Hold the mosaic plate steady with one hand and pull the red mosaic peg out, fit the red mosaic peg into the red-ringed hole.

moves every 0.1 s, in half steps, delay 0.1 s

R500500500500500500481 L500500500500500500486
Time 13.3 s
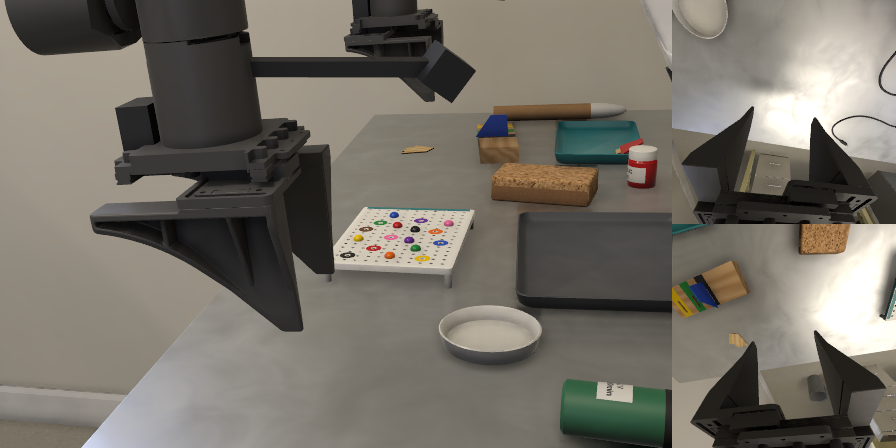C519 R527547502503600498476499403075 L491549359501600501476501403075

R499498488497504503500 L504498517502504501500
R498496467492510508472 L510496543503510505474
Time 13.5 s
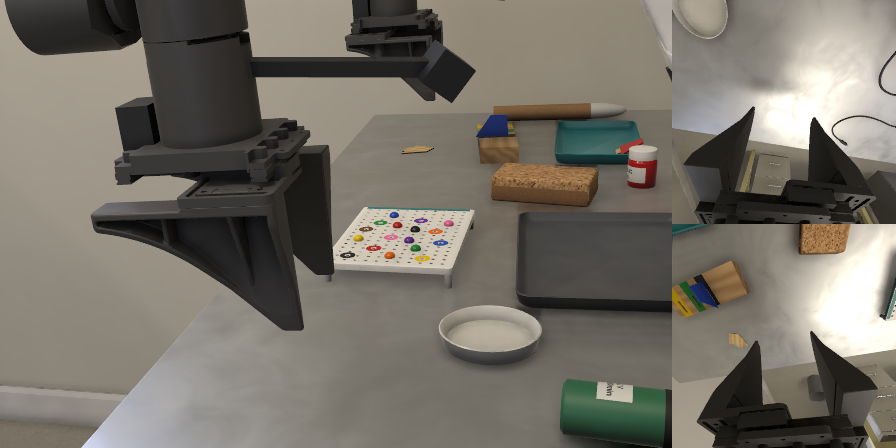C519 R527547502503600498476499403057 L491549359501600501476501403063

R500496449485516514500 L518496572506518507500
R500494432482522519481 L522494598506524509486
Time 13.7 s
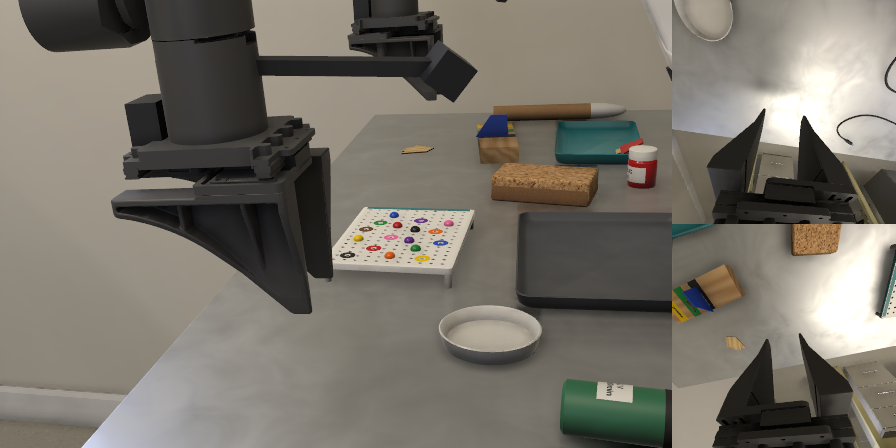C519 R527548499501600495472495404038 L492549363500600501472501404047

R498492424479526522500 L524498614509528510500
R497492420479526522481 L525504618508528508486
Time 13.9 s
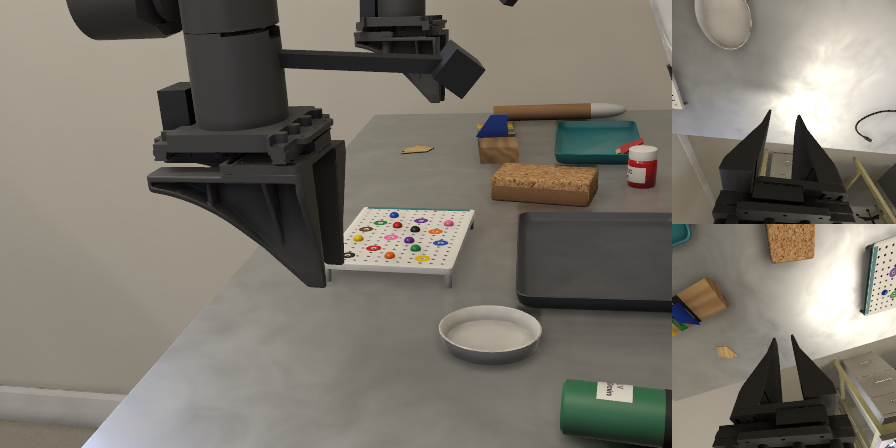C519 R527548493494599489465488407019 L494550373499600503464502407033

R497496422477528522500 L524506616506528509500
R499498420477528522500 L522506616504530507500
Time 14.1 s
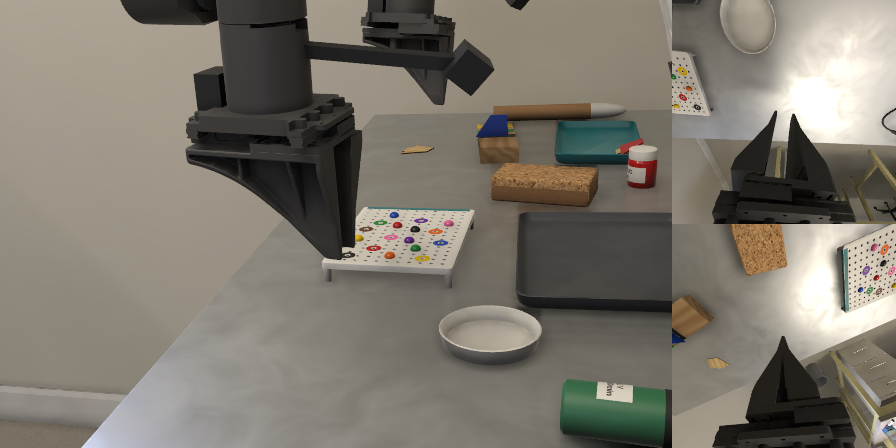C519 R526547486487598483459479411000 L497550383496600505455503411019

R501500421476528520500 L521510620502530510500
R501502419476526520500 L519514621502530510500
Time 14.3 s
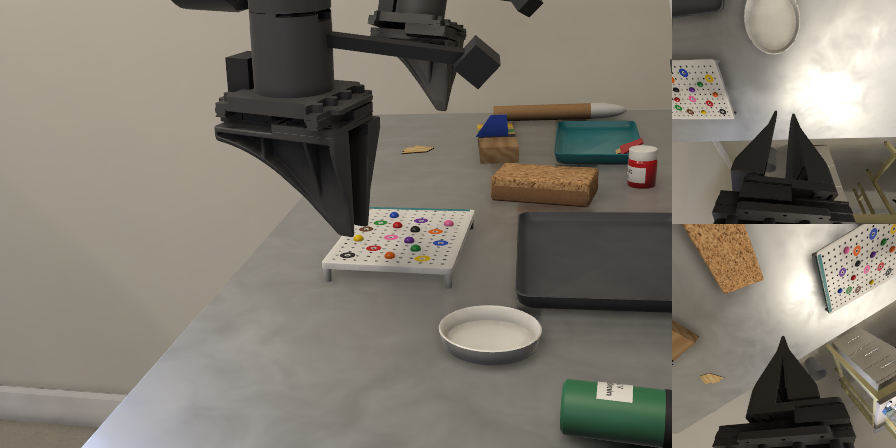C519 R526548479478595478452470418000 L499550394494600507446503416019

R501504419476528520500 L523514618504532507500
R501506421476528520500 L524510614504532507500
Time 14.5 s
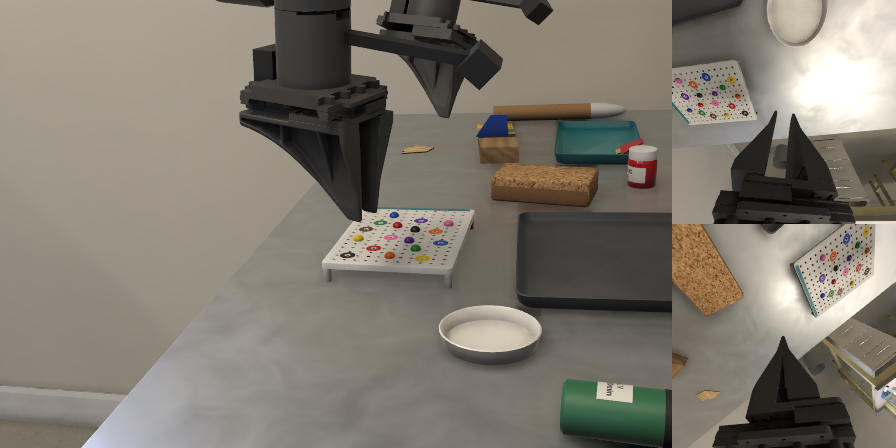C519 R526549471471592473447461424000 L501551405492599509438502421019

R500508426477528522500 L525512611502532508500
R499510430479528522500 L528516613502534508500
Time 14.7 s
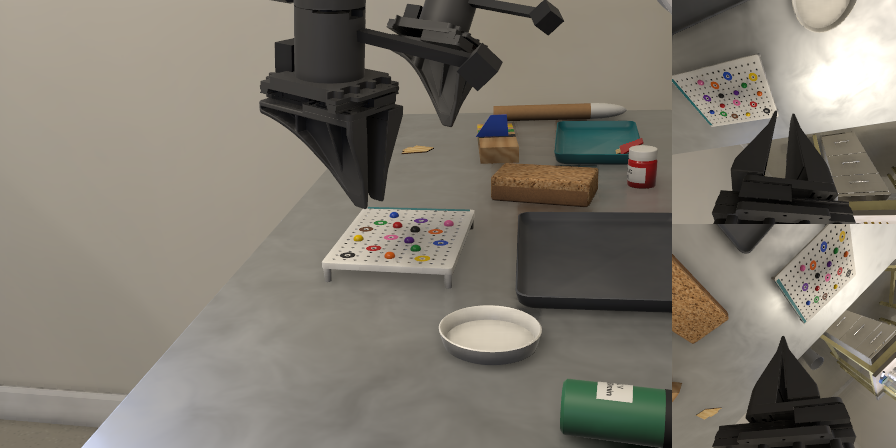C519 R526549465462588470443453433000 L503552415490599512431502428019

R498514435480528519500 L527524609501532506500
R498518441481526517500 L526530597501528506500
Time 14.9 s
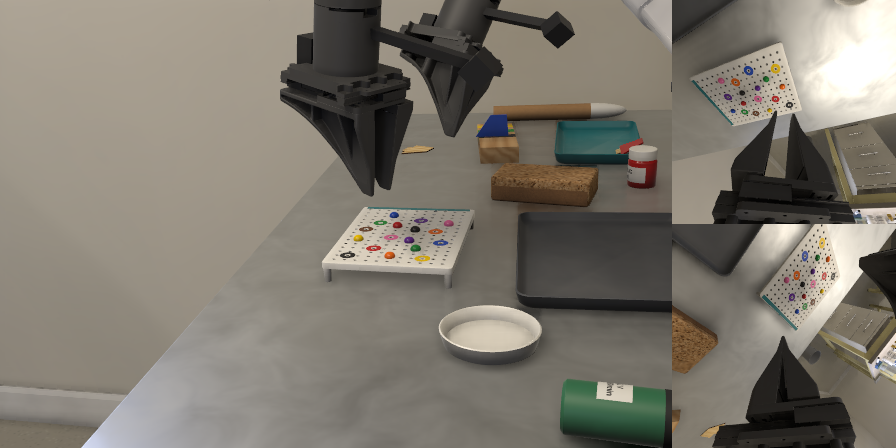C519 R526551458454583468441444442000 L506553426489598515423501436019

R499522453483522516500 L522532581501524506500
R502520467489516513500 L517532562501520504500
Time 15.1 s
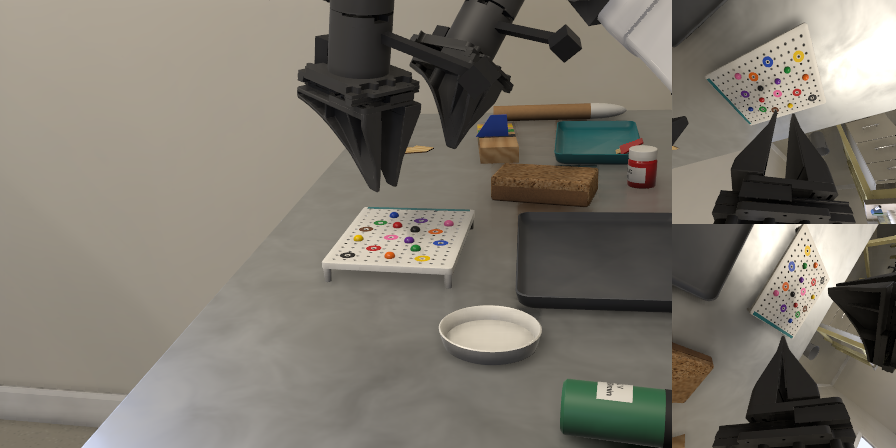C519 R525553452445577467439437452000 L508556437488598518418500443019

R501522479493510506500 L511520538501514504500
R502526489496506499500 L510506514
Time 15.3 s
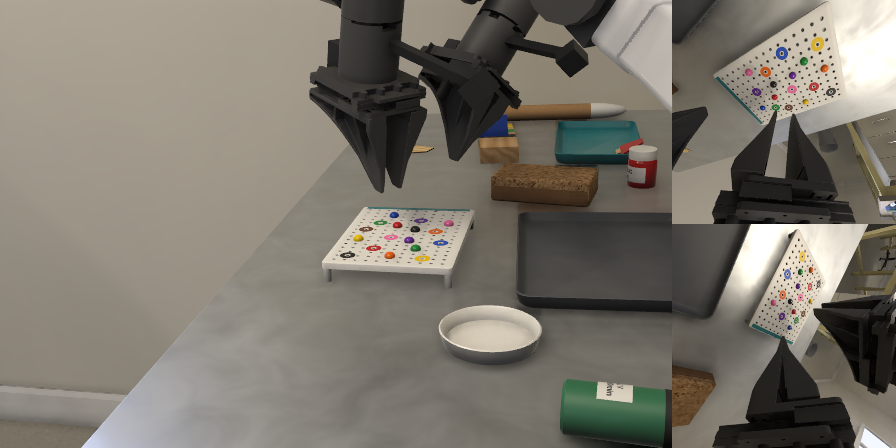C519 R525555450443575467439434455000 L509557441487597520415500447019

R501524496499502496500 L504500501500504502500
L502500500
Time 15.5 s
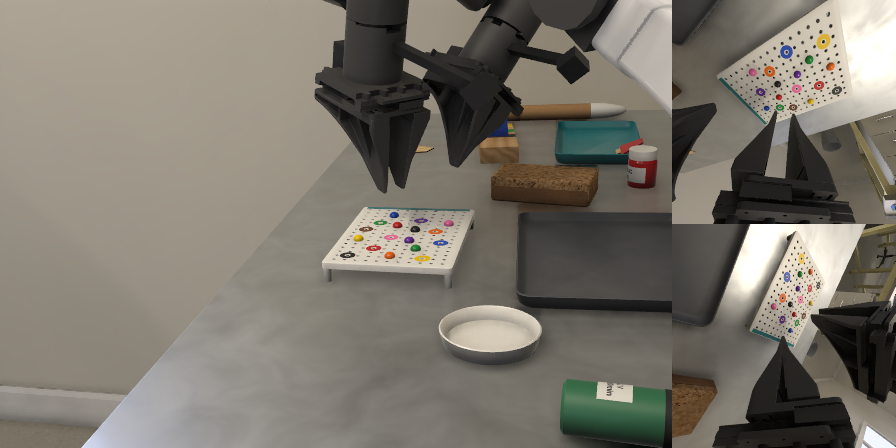C519 R525556449442575467439434457000 L509557442487597520415500448019

hold
R502510500
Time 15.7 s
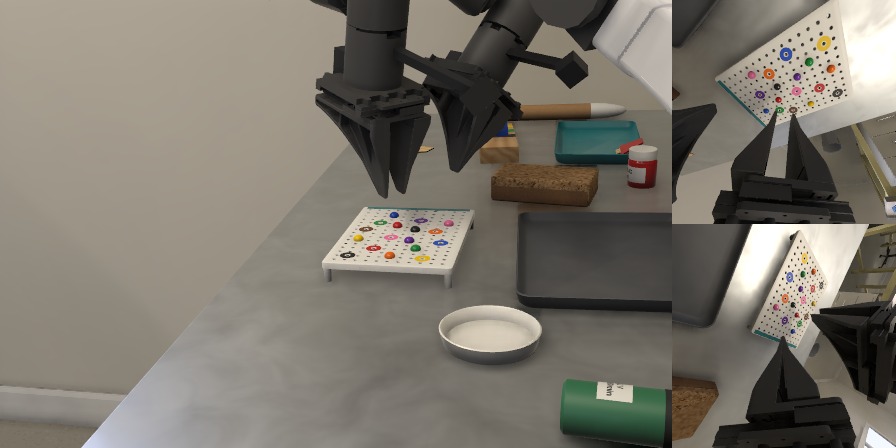C519 R525557449443575467438434456000 L510558442488597519415500448019

hold
R495512495 L503494503
R481516490502500500500 L506498507502504501500
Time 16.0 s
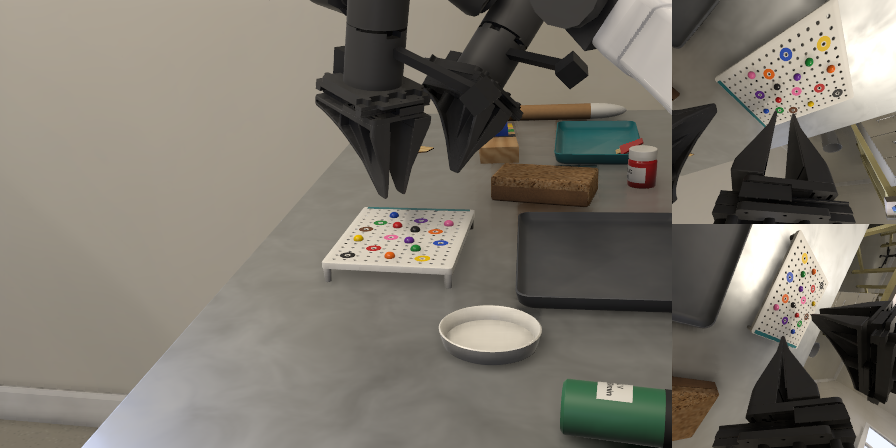C519 R525557449443575467438434456000 L510558441488597519415500448019

R470526485 L507502511504504501500
R458532479501500504500 L507502513506504501500
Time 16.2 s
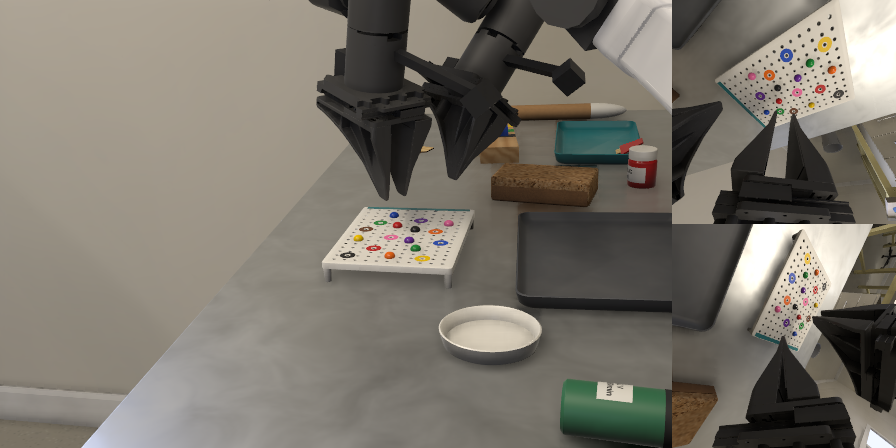C519 R524560448444576467438436456000 L510559442488597519414500448019

R462532480501500506500 L507502513506504501500
R478532487501500504500 L508498515
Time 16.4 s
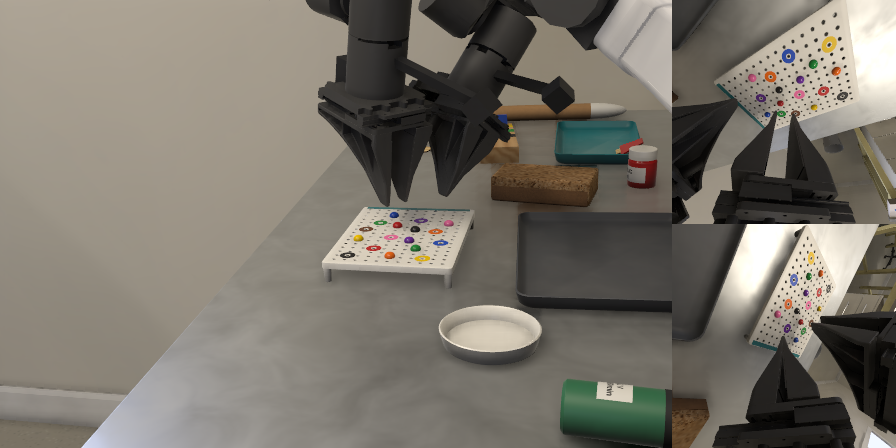C519 R521564447444576468438436455000 L510561443489597520414500449019

R490526494 L506496515507504502500
R498526499 L505500513
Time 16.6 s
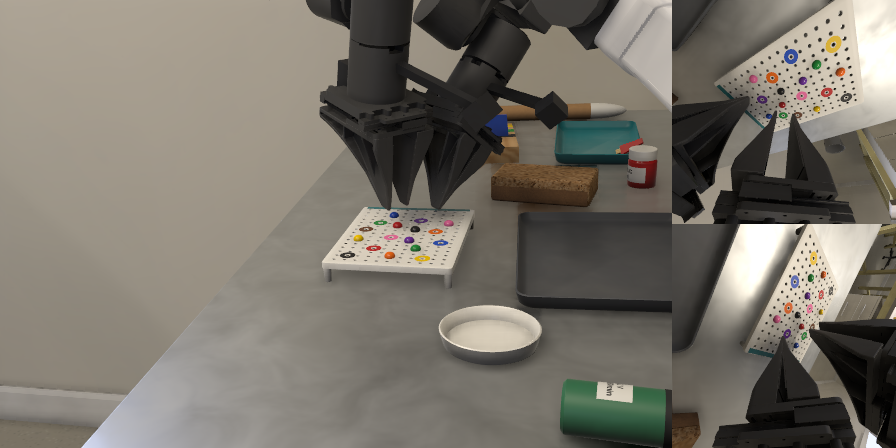C519 R519566446443576468439435455000 L511562443488597521414501449019

R504532501503502495500 L505504511506504501500
R513540503504502491500 L504504509
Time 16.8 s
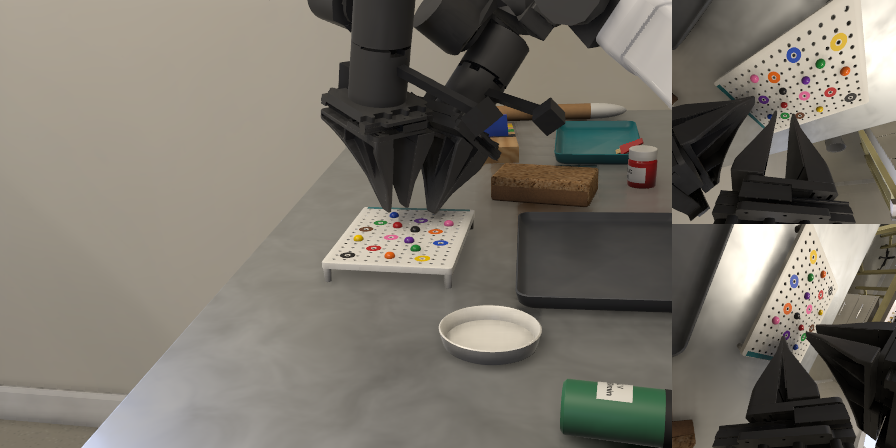C519 R519567445442575467440434455000 L511563444488597522414501449019

R529550509506502484500 L504500509
R557576521513502470500 L504496507
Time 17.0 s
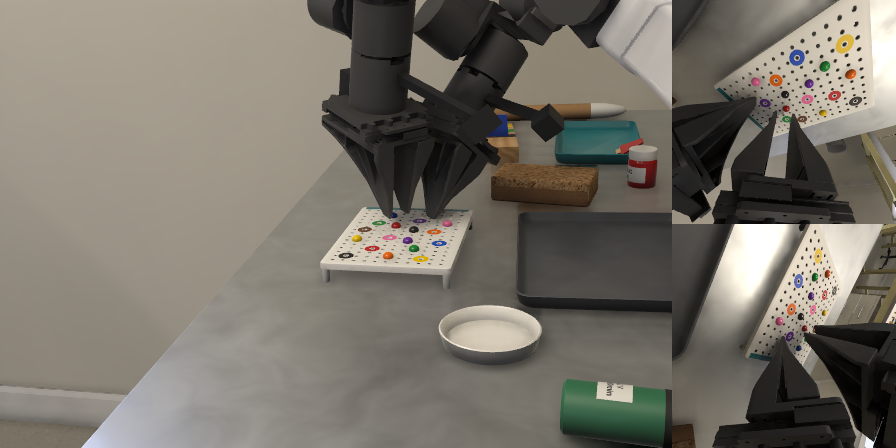C519 R519568445442575468440434455000 L511565444489597522414501450019

R588600532520502456500
R618622543527502444500
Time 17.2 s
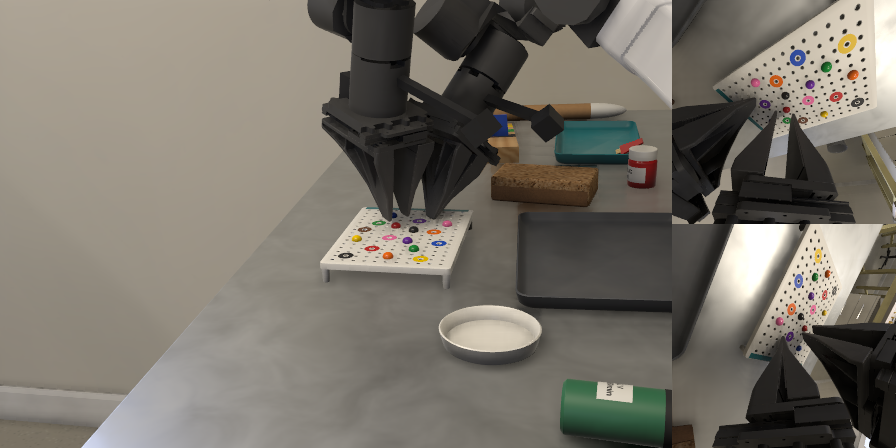C519 R519568446443575468439435455000 L511565444489597522414501450019

R629630549530502437500
R629630549
hold
